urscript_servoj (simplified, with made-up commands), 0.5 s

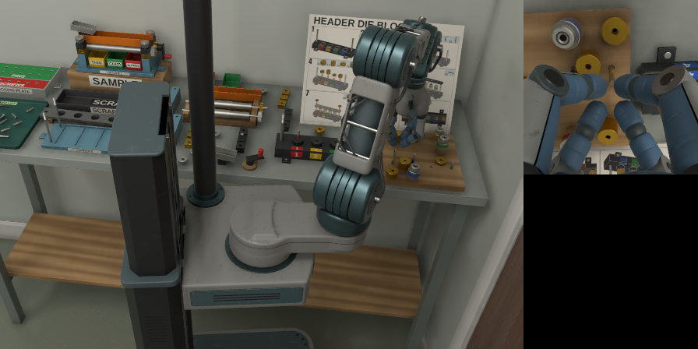R joints 3 -59 11 105 0 64 -66, 423 290 101, 0 0 -100, -54 84 0, 17, tips 0 -18 157, 18 0 157, 0 18 158, -18 0 157. Torso joints 544. Base. Camera -25 -837 963, 7 75 -65, 100 -7 3
servoj([0.0444, -1.0262, 0.1911, 1.8375, -0.0074, 1.1160, -1.1515])
rq_move(228)
set_thumb([0.000, -0.018, 0.157])
set_index([0.018, 0.000, 0.157])
set_middle([0.000, 0.018, 0.158])
set_ring([-0.018, 0.000, 0.157])
set_torso([0.544])
set_base([0.000, 0.000, 0.0000])

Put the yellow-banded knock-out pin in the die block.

servoj([0.0458, -1.0311, 0.2095, 1.8673, -0.0099, 1.0627, -1.1149])
rq_move(229)
set_thumb([0.000, -0.017, 0.157])
set_index([0.018, 0.000, 0.158])
set_ring([-0.019, 0.000, 0.158])
set_base([0.000, 0.000, -0.0004])
